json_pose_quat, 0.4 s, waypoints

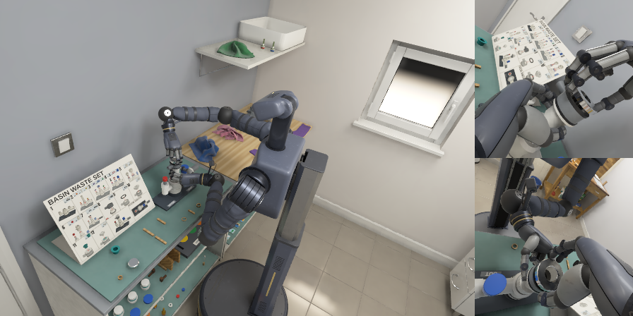R 524 -49 253, -1 1 -100, -79 62 1, 64, tips 15 7 125, 24 86 126, 7 86 126, -10 40 66, -21 39 59. L 518 -46 185, 94 -34 -9, -34 -94 0, 36, tips 15 -21 125, 24 -73 125, 6 -73 125, -10 -43 56, -22 -42 51. Base. Camera -96 983 1131, 23 -79 -57, -92 -37 14
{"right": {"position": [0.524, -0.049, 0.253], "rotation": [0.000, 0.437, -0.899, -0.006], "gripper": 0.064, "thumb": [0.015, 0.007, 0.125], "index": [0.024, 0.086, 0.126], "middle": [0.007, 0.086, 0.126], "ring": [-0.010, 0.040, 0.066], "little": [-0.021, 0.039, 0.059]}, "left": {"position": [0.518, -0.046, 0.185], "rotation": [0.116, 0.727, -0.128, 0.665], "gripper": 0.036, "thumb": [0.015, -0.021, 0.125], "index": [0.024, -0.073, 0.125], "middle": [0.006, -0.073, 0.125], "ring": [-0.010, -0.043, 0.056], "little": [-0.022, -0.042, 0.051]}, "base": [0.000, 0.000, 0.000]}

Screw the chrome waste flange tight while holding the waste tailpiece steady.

{"right": {"position": [0.525, -0.048, 0.253], "rotation": [0.003, 0.590, -0.807, -0.001], "gripper": 0.038, "thumb": [0.015, 0.015, 0.125], "index": [0.024, 0.078, 0.126], "middle": [0.007, 0.076, 0.125], "little": [-0.021, 0.039, 0.060]}, "left": {"position": [0.517, -0.046, 0.185], "gripper": 0.022, "thumb": [0.016, -0.038, 0.121], "index": [0.023, -0.064, 0.123], "middle": [0.006, -0.065, 0.123], "ring": [-0.011, -0.042, 0.056], "little": [-0.021, -0.041, 0.052]}}
